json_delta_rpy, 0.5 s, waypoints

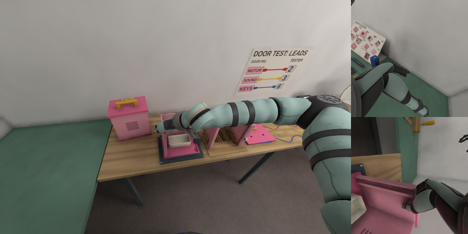R 515 -31 161, 69 7 -72, -9 100 1, 0, tips 13 34 104, 20 46 106, 6 45 105. L 363 441 410, 73 47 -50, 66 -67 33, 81, tips 13 10 103, 18 -89 104, 3 -89 105. Base. Head -10 32. Camera 171 -15 528, 73 -15 -66, -17 -98 3

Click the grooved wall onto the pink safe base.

{"right": {"position": {"x": 1.1, "y": -0.7, "z": -7.3}, "rotation": {"roll": 0.0, "pitch": 0.1, "yaw": 0.0}, "grip": 0.01, "thumb": {"thumb_x": 3.7, "thumb_y": 27.7, "thumb_z": -13.9}, "index": {"index_x": -3.6, "index_y": -14.2, "index_z": -6.0}, "middle": {"middle_x": -1.4, "middle_y": -13.0, "middle_z": -7.0}}, "left": {"position": {"x": -0.2, "y": 0.0, "z": 0.1}}, "base": {"forward": 0.0, "left": 0.2, "turn_left": 0.0}}
